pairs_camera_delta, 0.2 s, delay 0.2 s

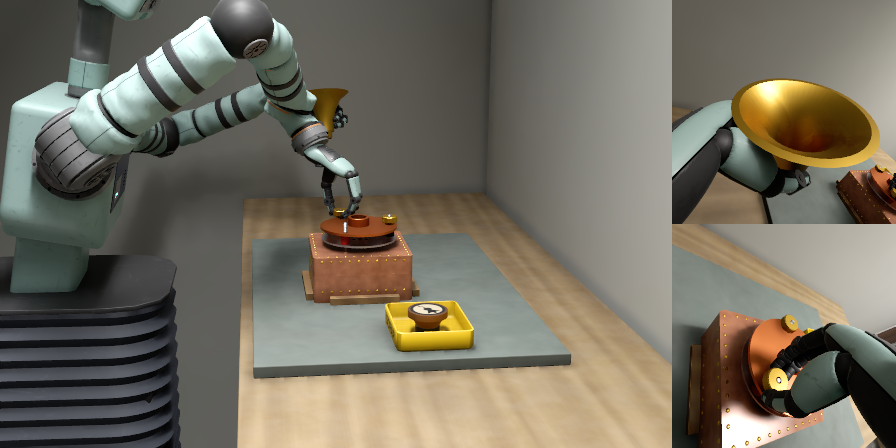R 7 -24 1637, 1 97 25, 79 15 -60, 18, tips 12 24 104, 20 55 105, 5 55 105. L -21 -211 1980, 9 53 -84, -100 3 -8, 27, tips 13 -19 105, 20 -58 105, 5 -60 105. Base. Camera 1363, -1 -97 -25

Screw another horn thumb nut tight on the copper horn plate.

R: position x=+1 y=+0 z=+0 rotation rx=+0.2 ry=+52.0 rz=+13.3 grip=-15 thumb thumb_x=+3 thumb_y=+18 thumb_z=-6 index index_x=-2 index_y=-7 index_z=-2 middle middle_x=+0 middle_y=-9 middle_z=-3 | L: position x=+0 y=+0 z=-1 rotation rx=+0.1 ry=+0.0 rz=+0.0 grip=-15 thumb thumb_x=+2 thumb_y=-13 thumb_z=-3 index index_x=-1 index_y=+7 index_z=-2 middle middle_x=+1 middle_y=+6 middle_z=-2 | base forward=+0 left=+0 turn_left=+0.0
